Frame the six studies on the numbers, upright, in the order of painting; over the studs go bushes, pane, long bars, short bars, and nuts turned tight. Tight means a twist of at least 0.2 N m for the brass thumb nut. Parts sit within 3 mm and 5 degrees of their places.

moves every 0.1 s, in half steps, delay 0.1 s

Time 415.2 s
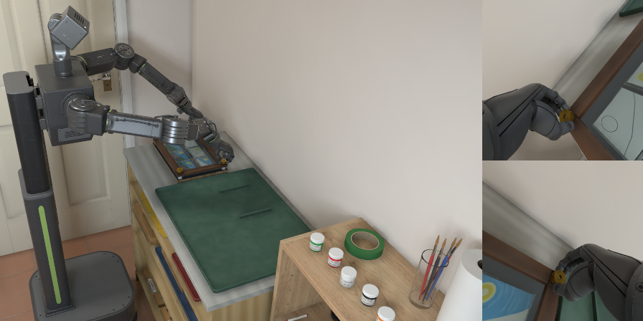C531 R496773702500600500599500514017t510524604i520554605m505553604r492534549l482533545e452700631 L461773772498600500401498488017t513474604i520444605m504445605r492466550l482467545e374691782

R496498500500594500500t506509498i499496499m500497499e489508586 L500498500499592497500t500486495r500499498
R496498500498594499500t505507498i499497499m500498499l500501499e484492599 L500498500499592497500i499508498m500511496l500499499e483594500
R496498500497596501500i499497499r499501499e477482609 L498498499499594497500i499507498m500510496
R496498500497598501500t505512497i499494498m500495498e469484619 L496498499499596497500t501483494i499508498m500510496r499499499
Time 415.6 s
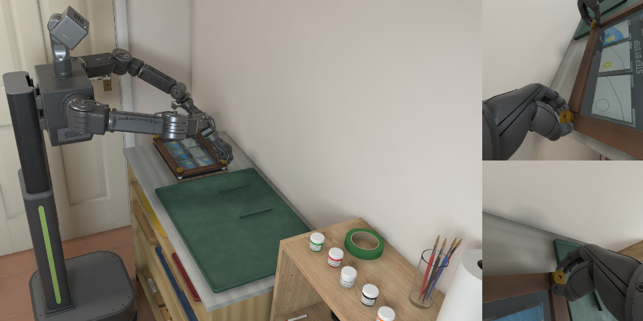C531 R496773702500600500594500465018t512523604i520555605m505553604r492535548l482534543e450700644 L461772772498600501407498536018t513476604i520445605m505446605r492465548l482466543e371702783

R496496500500580500500t505519494i499490497m499492497e471486598 L496498499497580497500t501479492i498510497m500512495l500499499
R496496500500552500500t506529488i498486495m499488495 L497498497497552497500t501477491i498511496m500513494
Rt506530487i498485495m499487495 L497498497499526497500t501476491r500499499
Ri498484495r500501500 Lt501480493i498509497m500512495
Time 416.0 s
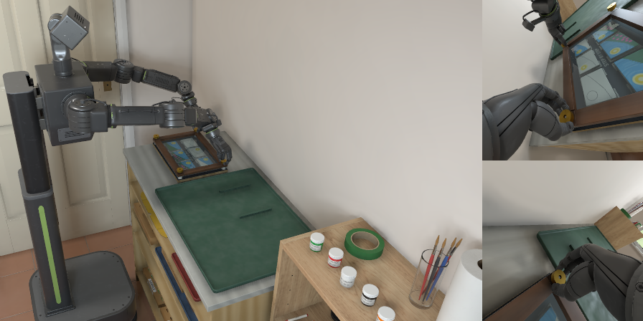C531 R496773703500600500576500435016t512525604i519554605m504552604r491535547l482535543e446698655 L461773772500600499425500566017t513476604i520446605m505446605r491464547l482465543e374708779

Rt506528488i498485495
Rt506524491i498487496m501490496 Lt501480493m500511495
R498498499499498502500t504515495i499492497m501494497 L496498499502496501500t500486496i499506498m500508497
R498498499499484502500t501505499i500498499m500498499 L496498499500482500500t500496499i500502499m500502499
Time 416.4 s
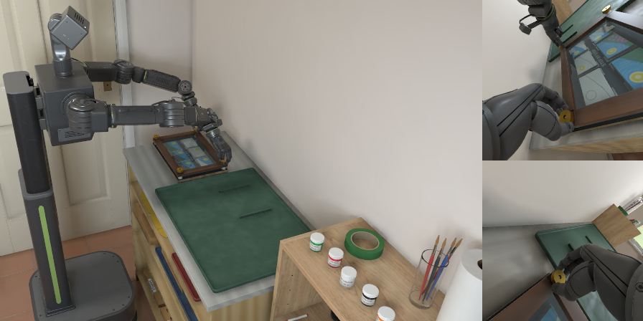C531 R496773703501600500575500434016t512524604i519554605m504552605r491536547l482535543e446698655 L461773772500600500425500567017t512476604i520445605m505446605r491464547l482465542e374708779

R500498500499466502500t499500500i500501500m499500500 L498498499500464500500t500501500i500499500m500499500
R500498500499438502500t500499500i500501500m499501500 L498498499502438501500t500501500i500499500m500499500
R500498500500416500500t500499500i500502500m500502500e523472436 L498498499502416501500t500502500i500498500m500499500
R498498499500402500500t500499499i500502500m500503500 L498498499500402500500t501502500i500498500m500498500
